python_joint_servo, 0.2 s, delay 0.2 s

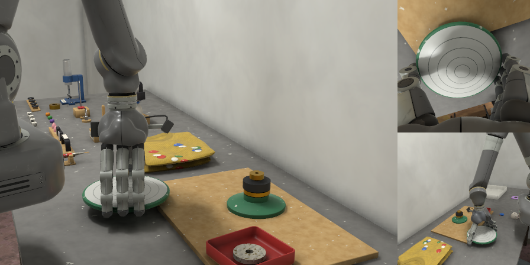R joints -36 25 -13 138 -3 27 137, 362 114 36, -7 -10 -99, -54 -83 12, 152, tips 0 -105 167, 30 90 178, 0 94 175, -30 90 178. Torso joints 754. Camera -114 -771 453, 58 77 -28, 80 -60 -1
arm.servo_j([-0.627, 0.439, -0.222, 2.416, -0.051, 0.463, 2.386])
arm.gripper.move(0.152)
arm.move_thumb(0.000, -0.105, 0.167)
arm.move_index(0.030, 0.090, 0.178)
arm.move_middle(0.000, 0.094, 0.175)
arm.move_ring(-0.030, 0.090, 0.178)
torso.move(0.754)

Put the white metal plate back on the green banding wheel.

arm.servo_j([-0.644, 0.336, -0.262, 2.413, -0.115, 0.581, 2.358])
arm.move_thumb(0.000, -0.084, 0.176)
arm.move_index(0.030, 0.075, 0.183)
arm.move_middle(0.000, 0.081, 0.180)
arm.move_ring(-0.030, 0.074, 0.183)
